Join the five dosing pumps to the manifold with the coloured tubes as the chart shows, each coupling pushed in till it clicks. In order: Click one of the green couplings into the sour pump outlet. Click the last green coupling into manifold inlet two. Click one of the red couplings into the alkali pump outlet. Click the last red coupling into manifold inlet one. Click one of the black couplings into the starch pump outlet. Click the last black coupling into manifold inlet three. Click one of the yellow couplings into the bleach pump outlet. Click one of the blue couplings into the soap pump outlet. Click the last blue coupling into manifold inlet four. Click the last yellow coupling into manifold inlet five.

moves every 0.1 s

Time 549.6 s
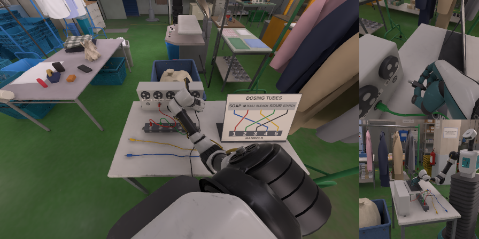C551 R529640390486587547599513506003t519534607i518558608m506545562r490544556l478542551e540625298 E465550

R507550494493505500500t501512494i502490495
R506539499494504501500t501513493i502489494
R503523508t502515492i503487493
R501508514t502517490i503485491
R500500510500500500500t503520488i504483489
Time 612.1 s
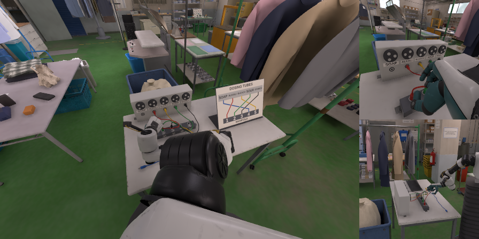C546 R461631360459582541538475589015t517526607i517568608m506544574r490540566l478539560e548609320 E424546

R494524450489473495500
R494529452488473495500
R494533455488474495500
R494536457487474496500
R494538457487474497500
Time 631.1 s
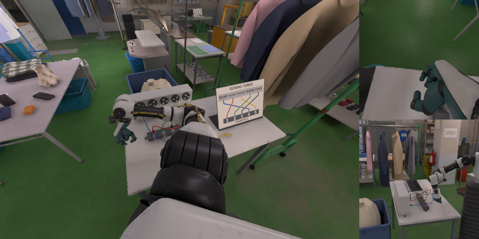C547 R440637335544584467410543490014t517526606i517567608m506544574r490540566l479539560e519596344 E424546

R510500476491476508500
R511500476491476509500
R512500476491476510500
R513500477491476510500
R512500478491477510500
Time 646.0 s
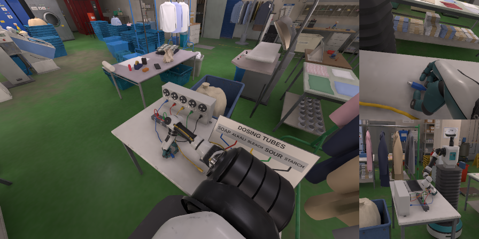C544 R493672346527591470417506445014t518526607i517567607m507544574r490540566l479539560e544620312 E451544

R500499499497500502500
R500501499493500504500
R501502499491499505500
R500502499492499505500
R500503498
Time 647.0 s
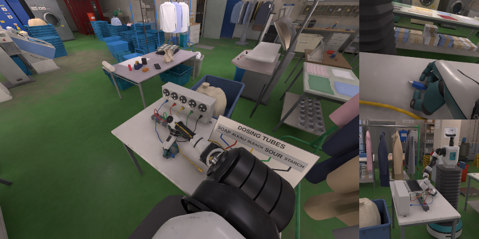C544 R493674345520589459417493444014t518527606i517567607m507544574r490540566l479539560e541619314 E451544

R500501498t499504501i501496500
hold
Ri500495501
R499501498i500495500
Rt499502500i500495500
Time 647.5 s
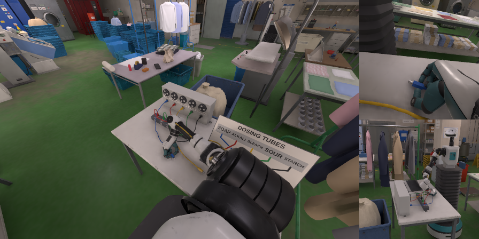C544 R493674345520589459417493444007t519531606i518561608m507544574r490540566l479539560e541619314 E451544

Rt499502501i501495500
Rt499503501i501495500
Rt499502499i501497498
Rt500511495i502489493m500500498r500500498l500501498
Rt501519489i504483487m500500497r500500497l500500497
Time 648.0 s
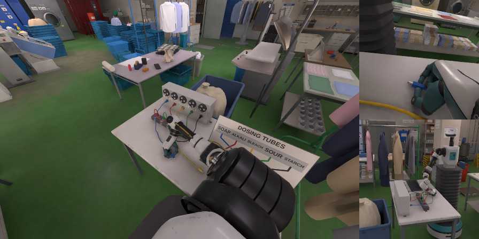C544 R493675345520589459417493444003t519533605i519558607m507544573r490540565l479539558e541619314 E451544

Rt501521488i504481486m500500497
R500496498t502521488i505479487m500500497r500500497l501500498
R500492498t502522488m500500497r500500497l501501498
R500486499t501520488i504480487m500500497l501501498
R499480499t501517490i504484489m500500497r500500497l500500498
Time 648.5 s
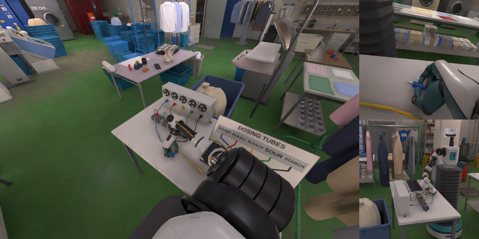C545 R493671345520589459417493444002t519534606i519557608m507544568r490540561l479540555e543619314 E451544

R500475499t500512493i502488493m500500497l500500498
R500473499t500510494i502490494m500500497r500501497l500500498
R500480499m500500497r500501497l500501498
Rm500500497l500501498
hold
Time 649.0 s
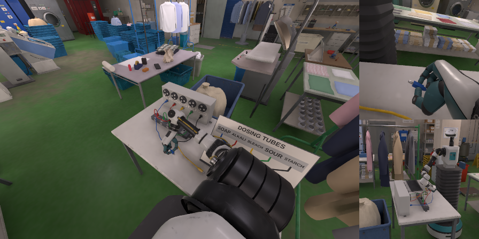C544 R493662345520589459417493444002t518534606i518558608m507544563r490541557l479541552e548616317 E451544

R499498499t501509495m500501499r499501499l500501499
R500498499
R507501501502499501500
R515504503504498501500
R519505503505497500500
R519505503506496500500
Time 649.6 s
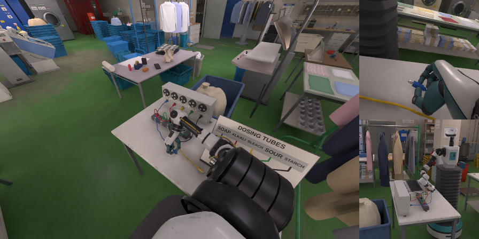C544 R497664346520590462418494443002t518534606i518557608m507545563r490542556l478542551e552615316 E451544

R519505503506496500500
R519505504506497500500
R517508504504498500500
R514511503
R509512501
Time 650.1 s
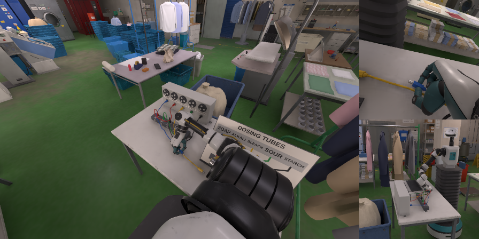C544 R507669349522593472422499438002t518534606i518558608m507545563r490542556l478542551e558612316 E451544

R503509500
R499504499
hold
hold
hold
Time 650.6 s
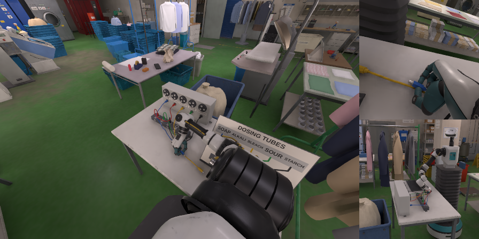C544 R508672349522593472422499438002t518534606i518558608m507545563r490542556l478542551e557613315 E451544

hold
hold
Rt501506497i501493496r500501499
Rt501504498i501495497
Rt501503498i501496498
R500500499499500499500t501502499i501497498r500500501
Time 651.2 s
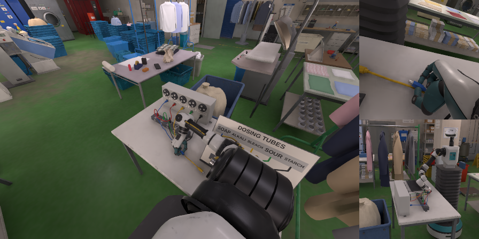C544 R508672349522593471422499438002t519534606i518558608m507545563r490543556l478542551e557613315 E451544

R500501499498500498500t500501499m500500502r500500502l500499502
R499501499497500497500t500500499i500497498m500499503r500499503
R499502500497500497500i500497499m500499504r500499503l501499503
R500502500497499497500
R500501499497499497500
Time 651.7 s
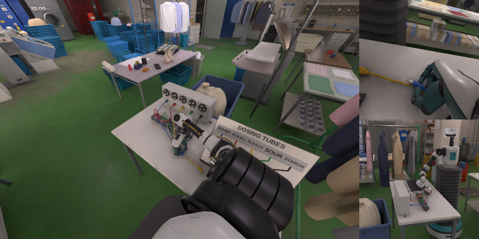C544 R509673349527590466422500437003t520533605i518558608m507544567r490541559l479540554e552615316 E451544

R500501499
hold
Rt498500501m500500501r500500501l500500501
Ri500498499
R500499499m500500502r500500501
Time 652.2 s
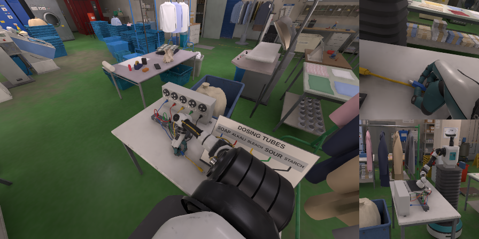C544 R509673349528590466422500437003t519534605i518558608m507544568r490541561l478540555e550616316 E451544

Rr500500501
Rl501499501
hold
Rt499500500
Rt499500500i500499499l500501500
Rt500499500i500501500
R500501500t500497500i500503500l500501499
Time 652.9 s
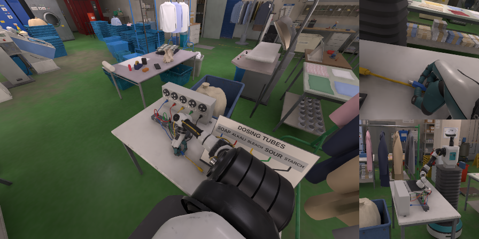C544 R509673349528590466422500437003t519533605i518559608m507544569r490541561l479540556e550615316 E451544

Rt500496500i500503500
hold
Rt499500501i499503500m500500502r500500502l500500501
R499497499m500500503
Ri500501500m499500504l500500502
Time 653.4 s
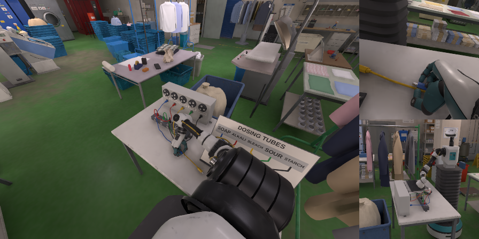C544 R509674349528590466422500437008t519530606i518563608m507544570r490541562l478541556e550616316 E451544

Rr500500502
Rl500500502
Rr500499501
Rr500499501l500499501
hold
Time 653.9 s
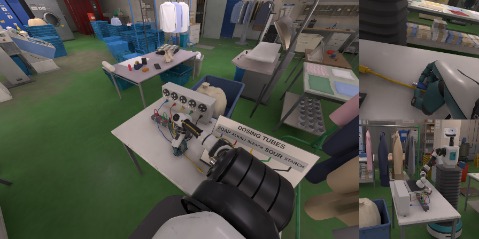C544 R508673349527590466422500437008t518531606i518564608m506543573r490541565l478540558e550616316 E451544

Rm501500502
hold
R497499501
R492498503
R490498501501502499500
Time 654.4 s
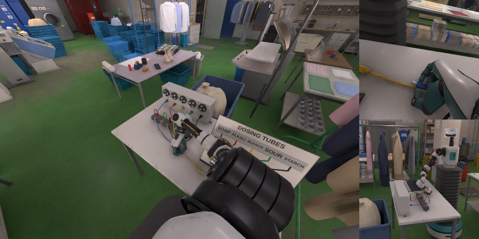C544 R507673350527590466422500437008t518531606i518564608m507543574r490540565l478540558e548616317 E451544

R490499497501503498500m499500500l501500501
R491499494501504498500
R491498493502504498500r500500501
R492498493502504498500
R492499493502504498500
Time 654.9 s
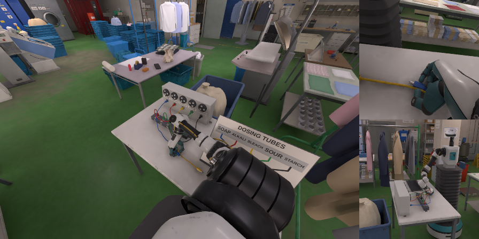C544 R502673348528590466418504443008t518531606i518564608m506543574r490540566l479540559e548617315 E451544

R495499497
R500499500
R502499501
R501499500
hold
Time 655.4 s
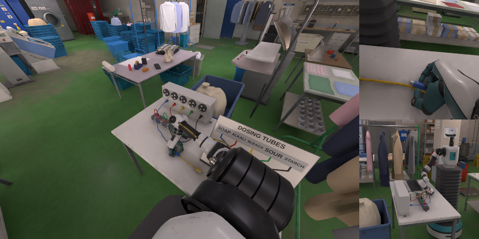C544 R502674348529590466417506444008t518531606i518564608m506543574r490540566l479540559e548618314 E451544

hold
hold
hold
hold
hold
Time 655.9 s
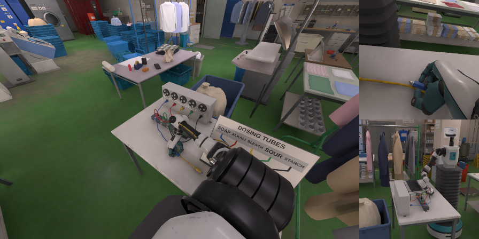C544 R502674348529590466417506444008t518531606i518564608m506543574r490540566l479540559e548618314 E451544

R500496499
R500494499
R496495497
R492498494
R489499492500501501500
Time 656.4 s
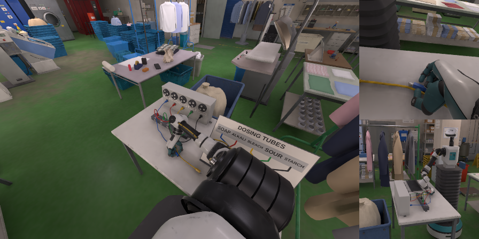C544 R500672347528590466417506444008t518531606i518564608m506543574r490540566l479540559e548618314 E451544

R489498492499502502500
R489498491498503502500
R489499492499503502500
R489499492499503502500
R490499493499503502500
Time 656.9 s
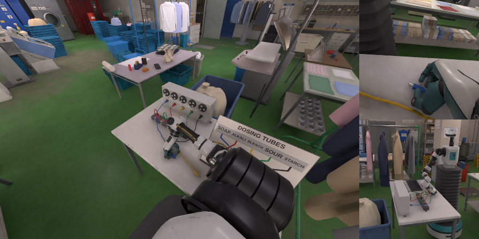C544 R494672343524590463414502448008t518531606i518564608m506543574r490540566l479540559e547620312 E451544

R496499497
R503499501
R504499502
hold
hold
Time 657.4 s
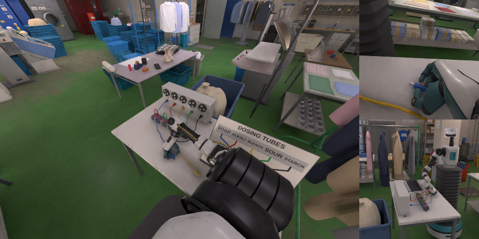C544 R494673343522590462414500450008t518531606i518564608m506543574r490540566l479540559e548619312 E451544

hold
hold
hold
R500500502499504501500
R500501504499507501500
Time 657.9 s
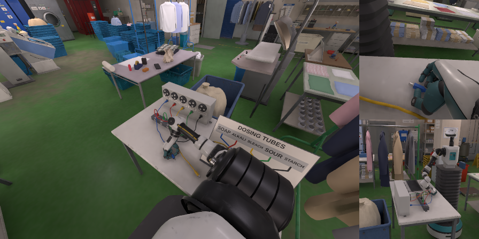C544 R494673343521590462413500451008t518531606i518564608m506543574r490540566l479540559e549619312 E451544

R500504502499506501500
R499507499500502501500
R499505498
hold
Rt498500501
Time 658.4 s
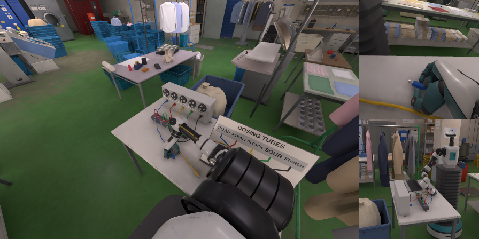C544 R494675344518590460410498456008t519531606i518563608m506543574r490540566l479540559e549619312 E451544

hold
Rt498505500i500495500
Rt499505500
Ri500495500
Rt499502499i500497498
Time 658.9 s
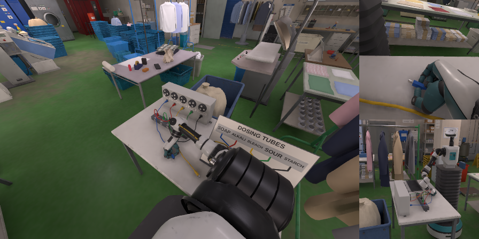C544 R494675344518590460410498456004t518533606i518560608m506543574r490540566l479540559e549619312 E451544

Rt500511494i502489493m500500497r500500497l500500498
Rt502519489i504482488
Rt502521488i504480487m500500497r500500497l501500497
Rt502521488m500500497r500500497
Rm500500497r500500497l501500498
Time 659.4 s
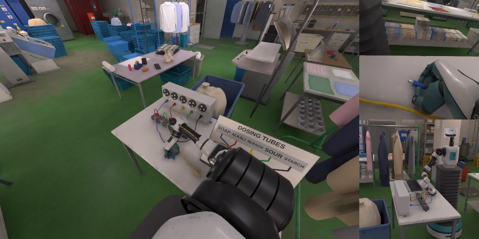C544 R494675344518590460410498456001t519535605i519558606m506543570r490540562l479540556e549619312 E451544

Rm500500497r500500497l500500498
Rm500500497r500500497l500500498
hold
R500502499i504480488m500500497r500501497l500501498
R502502500
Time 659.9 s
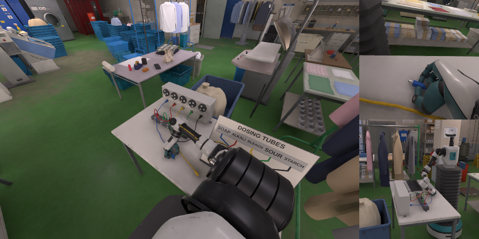C544 R494675344518590460410498456001t519535605i519559606m506543565r491540558l479540553e549619312 E451544

R503503500
R504503501m500501498r499501499l500501498
R505503502
R506504502
Rr500502499
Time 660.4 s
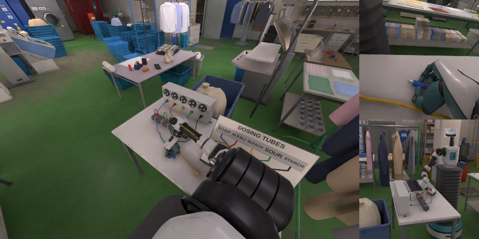C544 R495675346517590460410498456001t519536605i518559607m506544563r490542557l478542551e550618313 E451544

hold
hold
R501502499
R499501498
R499497498
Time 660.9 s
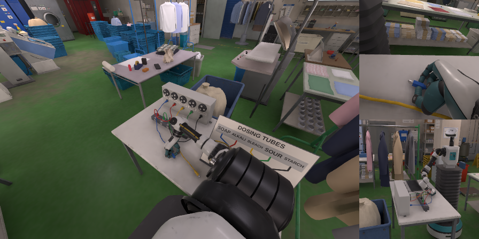C544 R495675345518590460410498456001t518535605i518559607m506544563r490543556l478542551e550618313 E451544

R500492498
R500486498
R499480498t502517490i504483489m500501499
R499474499t501512493i503487492m500501498r500501498l500501499
R500472499t501508496i502491495
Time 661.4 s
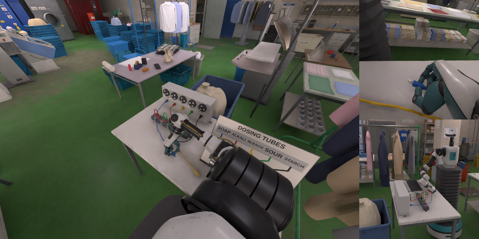C544 R495666345518590460410498456002t518535606i518558608m506545561r490544555l478542550e554616314 E451544

R500482499r500500499
R500493499m500500501r500500501l500500501
hold
Rt501510495i502489495
R497499498501501500500
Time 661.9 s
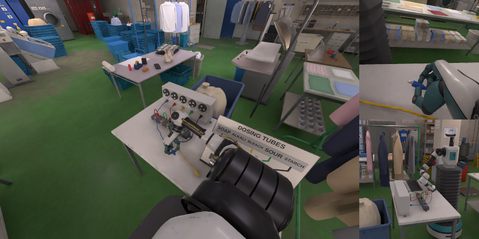C544 R495663345518590460410498456002t518535606i520558608m506545562r490544556l478542551e556614315 E451544

R484499496504505500500
R470499494508510501500
R463499492510512501500
R462499492511513501500t501512494i500489493
R462499492511513502500
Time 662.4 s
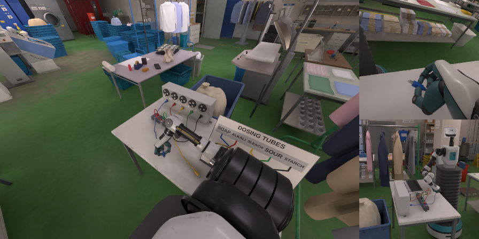C544 R478663342510595472404503474002t518535606i518558608m506545562r490544556l478542551e552620309 E451544

R462499492511513502500t502515492i502487491
R462500492511512501500t502514492i503487492
R462501493511512501500t502515492
R464505495510512502500t502517491i503484490
R465510497510512502500t502519488i504483488
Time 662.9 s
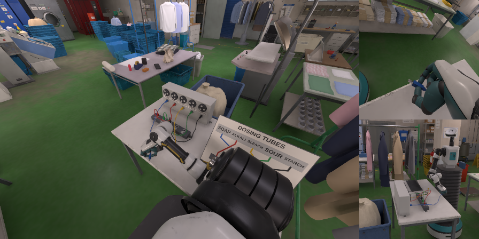C544 R459666340503599488400503497002t519535606i518558608m506545562r490544556l478542551e536631294 E451544

R466513498510511501500t502521487i504481486
R466514497510511500500t503523485i505479484
R466514497510511501500
R468514498509510501500
R478516498506506500500
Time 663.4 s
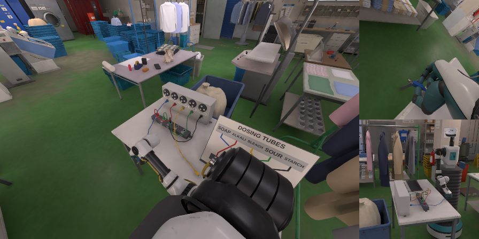C544 R442673341501600503401500516002t519535606i518558608m506545562r490544556l478542551e515635277 E451544

R489517497503502500500
R496514498t503521486i505480485
R500508499t502517490i504484489r499500499l500500499
Rt501513493i502488492m500500499
R500500498t501510495i502489494
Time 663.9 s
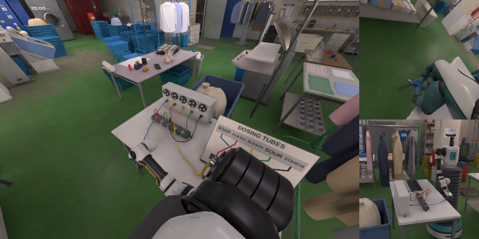C544 R440679340501600505401500517002t519535606i518558608m506545562r489544555l477542550e513634275 E451544

Rl501500500
Rm500500501
Rt501512494i502488493r500500501l501499501
Rt501511494i502489493
hold
R500500499
hold
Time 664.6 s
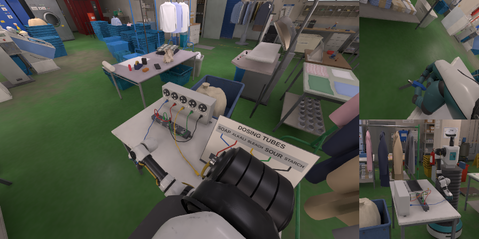C544 R440679340501600505401500517002t518535606i518558609m506545562r489543556l478542551e513634274 E451544

hold
hold
Rt500505498i501494497
Rt500500501i500499500
R500499500t500498500i500502500
Rt500496500i499504500
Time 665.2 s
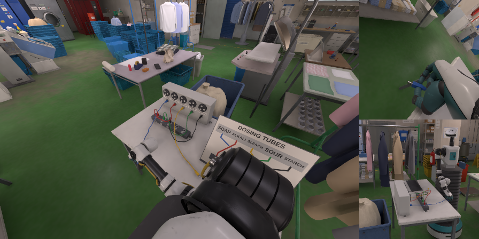C544 R440679340501600505401500517004t518534607i518559609m506545562r489543556l478542551e513634275 E451544

Rt500493499i499508499m500499503r500499502l500499501
Rt499495500i499506499m500498507r500498506l501497503
Rm500498507r500499504l501498505
Rt499500500m500499507r501497504
R500499499m500500505r500498504
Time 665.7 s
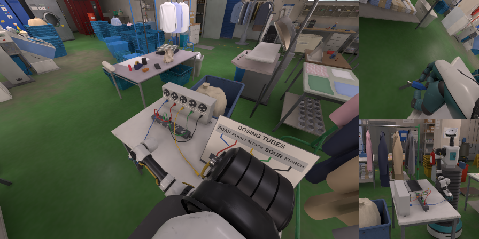C544 R440679340501600505401500517012t517528606i517566608m506543570r490541561l479539555e513634275 E451544

Ri500499500r500499505l500500502
R500500499m500500502
R500501500l500500502
R500501500
R500500500l501500502
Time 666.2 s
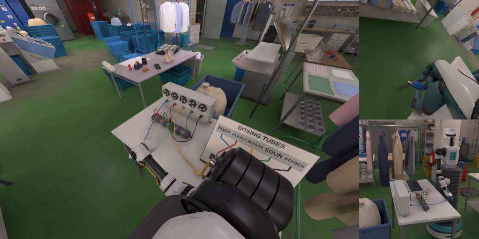C544 R440680340501600505401500517011t517528606i517565608m506543574r490540566l478539558e513634275 E451544

R500500500
hold
hold
hold
hold
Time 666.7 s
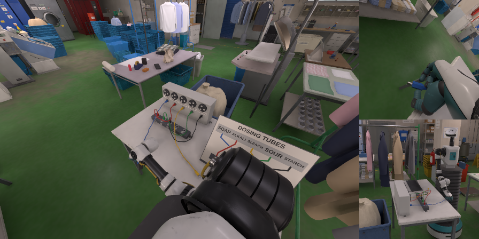C544 R440680341501600505401500517011t517528606i517565608m506543574r490540566l479539559e513634275 E451544

hold
R500500499t500505500i500495500
R499501498
Ri501495500
Ri501495500
Rt500501500i500495500
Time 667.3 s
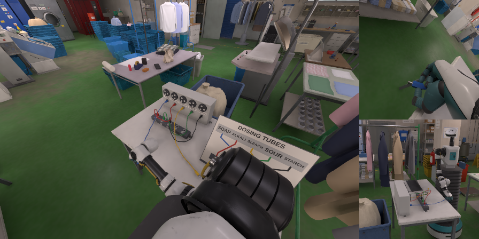C544 R440681340501600505401500517004t517533606i518560608m506543574r490540566l479539559e513634275 E451544

Rt500498499i500499499
Rt501508496i502490495m500501499r500500499l500500499
Rt503518491i504483489m500500497r500500497l500500497
Rt503523487i504479485m500500497
Rt503523486i505478484m500500497r500500497l501501497
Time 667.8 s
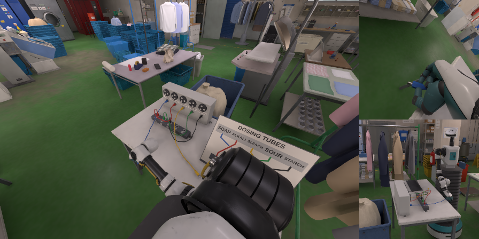C544 R440681340501600505401500517002t518534606i518558608m506543571r490540564l479539557e513634275 E451544

Rm500500497r500500497l501501498
R500497499m500500497l501501498
R500493499t503523485m500500497r500500497l500500498
R500487499
R500480499m500500497r500501497l500500498
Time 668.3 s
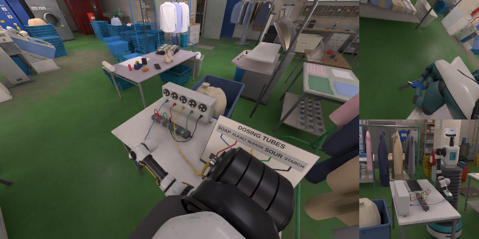C544 R440678340501600505401500517001t517534606i518558609m506543567r490540560l479540554e513634275 E451544

R500474499
R499470499
R499470499m500501498r500501498l500501499
R499479500
hold
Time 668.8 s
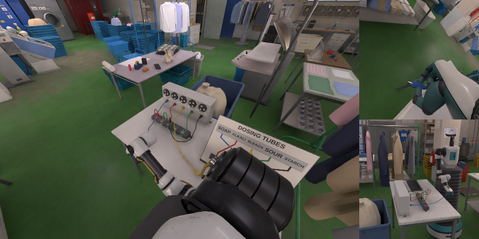C544 R440665340501600505401500517002t517535606i518558609m506544563r490542557l478541552e511634276 E451544

R500498499m500501499r500501499l500501499
hold
R502498499
R509491502503500500500
R518483505506500500500
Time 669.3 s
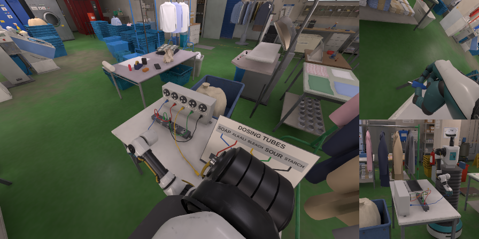C544 R443663341501600508401500517002t517535606i518558609m506545563r490542556l478542551e513634276 E451544

R529474509510501500500
R537467512514502499500
R541463515517504497500
R541464519519507495500
R539468526520510494500
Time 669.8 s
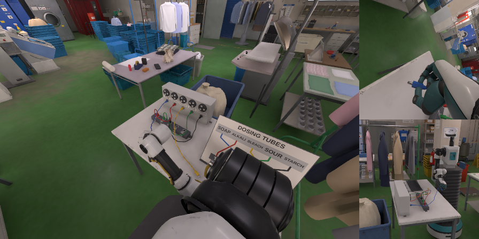C544 R463646351507593535403498525002t517535606i518558609m506545563r490542556l478542551e526636276 E451544

R537472534521512493500
R534476540521513493500
R533480543520514492500
R533484545520515492500
R532487547520515493500
